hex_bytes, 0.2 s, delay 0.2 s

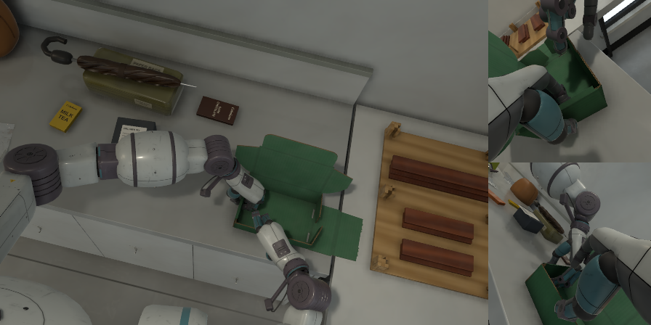R 169 1225 369, -9 84 54, -45 -51 73, 46, tips 22 12 152, 21 103 153, 9 54 93. L 115 1310 481, -10 100 3, -96 -10 25, 6, tips 23 -47 151, 31 -73 154, 6 -74 154. Base. Camera 1342, 8 90 42, 100 -9 0

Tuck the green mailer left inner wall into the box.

8B48A99697F98458759CD800800800800800800800800800800800800800800800FF1800800800800800800800800800800800800
